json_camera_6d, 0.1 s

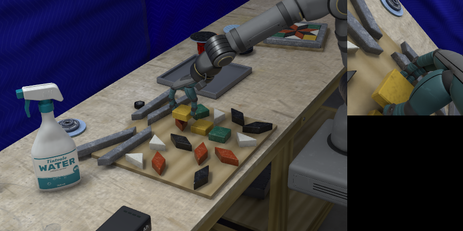R 27 -16 1506, 4 87 49, -82 -25 51, 41, tips 13 11 104, 20 65 105, 6 65 105. Base. Camera 802, -4 -87 -49
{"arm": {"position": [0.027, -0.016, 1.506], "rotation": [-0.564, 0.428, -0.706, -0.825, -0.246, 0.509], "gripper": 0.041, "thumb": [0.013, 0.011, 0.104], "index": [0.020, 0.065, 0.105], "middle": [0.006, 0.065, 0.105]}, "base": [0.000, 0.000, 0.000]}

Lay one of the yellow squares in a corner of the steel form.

{"arm": {"position": [0.033, -0.048, 1.562], "rotation": [-0.570, 0.428, -0.702, -0.820, -0.250, 0.514], "gripper": 0.026, "thumb": [0.014, 0.029, 0.102], "index": [0.019, 0.056, 0.104], "middle": [0.005, 0.056, 0.103]}, "base": [0.000, 0.000, 0.000]}
